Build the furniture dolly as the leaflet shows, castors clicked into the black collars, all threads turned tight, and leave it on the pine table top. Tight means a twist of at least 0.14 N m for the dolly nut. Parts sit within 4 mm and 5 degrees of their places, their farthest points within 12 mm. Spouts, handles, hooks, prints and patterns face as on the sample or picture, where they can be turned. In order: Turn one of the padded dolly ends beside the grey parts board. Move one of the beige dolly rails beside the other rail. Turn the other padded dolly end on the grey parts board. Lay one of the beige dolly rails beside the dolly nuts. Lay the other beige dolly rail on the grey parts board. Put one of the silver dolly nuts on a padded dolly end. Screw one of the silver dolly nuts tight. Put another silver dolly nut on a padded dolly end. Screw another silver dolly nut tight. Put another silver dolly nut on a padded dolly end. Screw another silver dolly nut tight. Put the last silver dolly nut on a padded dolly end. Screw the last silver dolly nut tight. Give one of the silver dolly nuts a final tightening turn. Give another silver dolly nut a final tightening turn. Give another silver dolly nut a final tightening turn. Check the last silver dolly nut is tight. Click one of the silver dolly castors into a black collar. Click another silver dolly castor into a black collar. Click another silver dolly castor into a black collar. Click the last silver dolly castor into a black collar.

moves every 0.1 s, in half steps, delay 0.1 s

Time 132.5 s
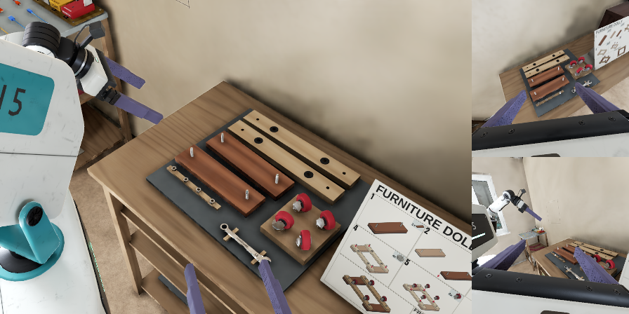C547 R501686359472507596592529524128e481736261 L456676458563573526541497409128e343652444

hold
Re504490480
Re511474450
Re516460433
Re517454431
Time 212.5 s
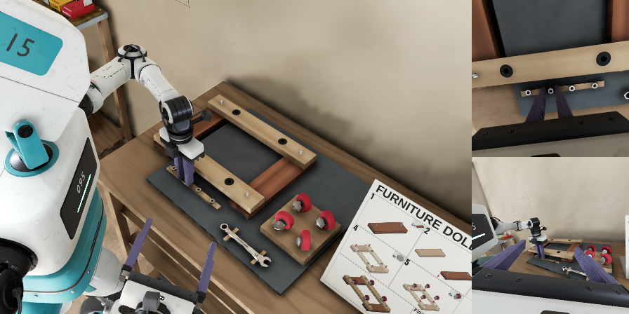C547 R477707390519507598593529480128e409732282 L468765476500600500572500431022e428707539

hold
L500500500500500500495
hold
L502500501500500500496
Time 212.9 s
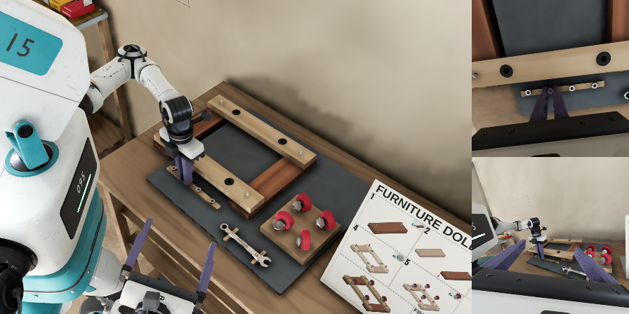C547 R477707390519507598593529480128e409732282 L468765476500600500572500431012e428707539

hold
hold
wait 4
L501500498
hold
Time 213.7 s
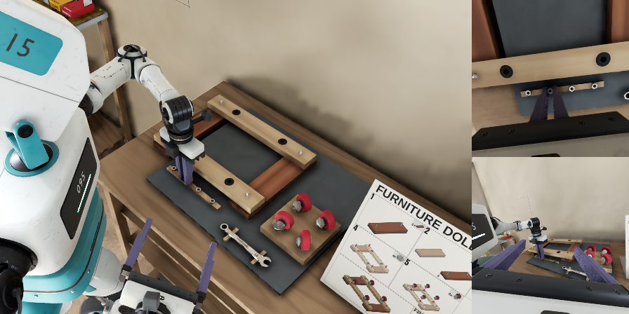C547 R477707390519507598593529480128e409732282 L468765476500600500572500431012e428707539

hold
hold
L500496500
L500488500
L500478500
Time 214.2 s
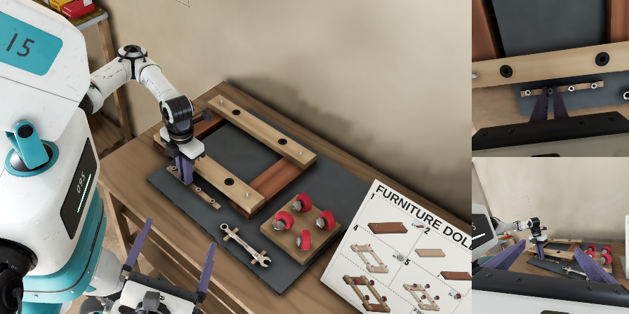C547 R477707390519507598593529480128e409732282 L469764476500600500572500431012e429707539

L500468500
L498454499
L500446500
L500448500
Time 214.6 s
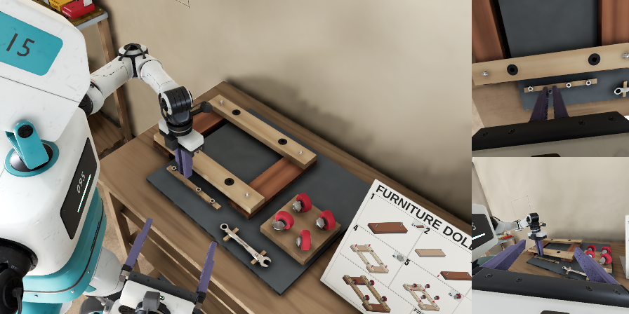C547 R477707390519507598593529480128e409732282 L469756476501600500572499431012e430705539

L500454500
L500466500
L500478500e507488499
hold
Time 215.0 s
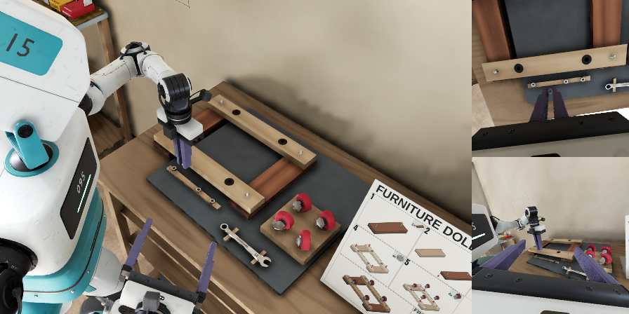C547 R477707390519507598593529480128e409732282 L469747476500600500572500431012e433704538

L500498500
hold
hold
B500500495
B500500481
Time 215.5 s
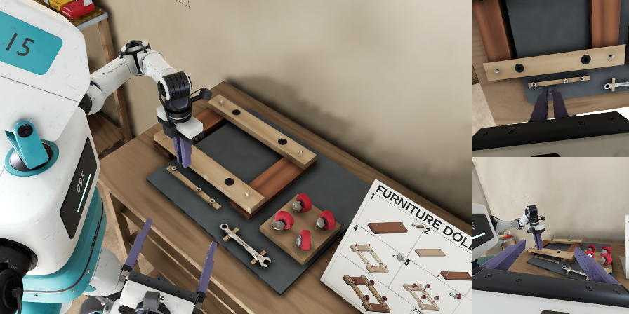C547 R477707390519507598593530480128e409732282 L469746476500600500572500431012e433703538

B500500464
B500500451
R499500497 L501500498 B500500450
B500500459
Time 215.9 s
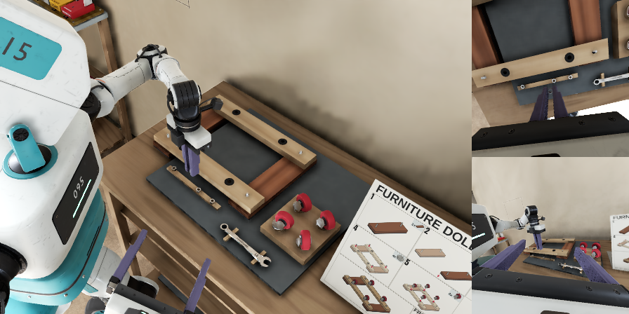C547 R474707380530507595590530469128e397732281 L476746466500600500564500423012e446703533

B500500476
R501500503
L499500502
hold
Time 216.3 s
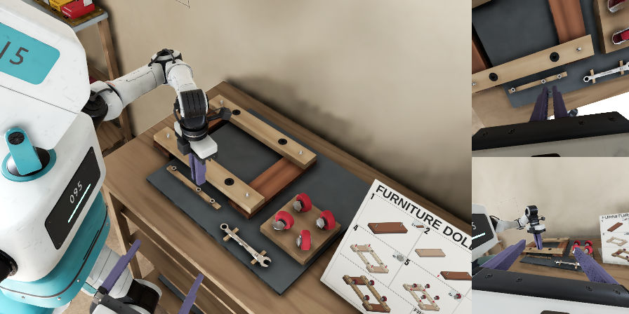C547 R472707375536507593588529464128e386732280 L479746460500600500559500419012e456703528

hold
hold
L507498503500496500500
L517498507500490500500
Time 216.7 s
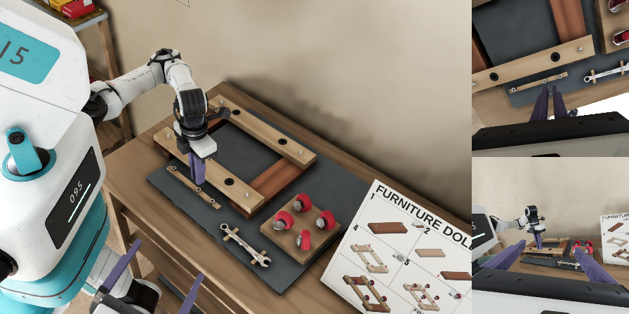C547 R472707375536507593588529464128e386732281 L479746461500600500559500420012e455703528

L531496514500484500500
L546496520500478500500
L559494526500470500500e501488503
L566494529501466498500e504488500
